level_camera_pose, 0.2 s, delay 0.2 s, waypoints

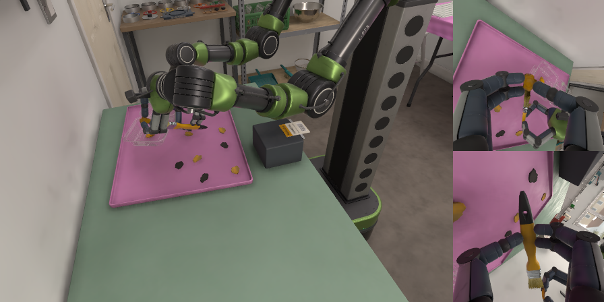R -136 501 713, 36 50 -79, 69 -71 -14, 15, tips 0 -16 129, 12 16 130, -12 16 130. L -235 397 608, -57 78 24, -36 -50 79, 11, tips 0 15 129, 12 -14 131, -12 -13 131. Base. Camera 1411, -5 64 77, 100 7 0
R466625428536550421569429486015t500500500i500500500m500500500 L441599402443578524464450579011t500500500i500500500m500500500 B500500500

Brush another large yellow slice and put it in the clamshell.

R469615437528546416562424479000t500512493i500490495m500490494 L440601405443578524464449578000t500494497i500506497m500503499
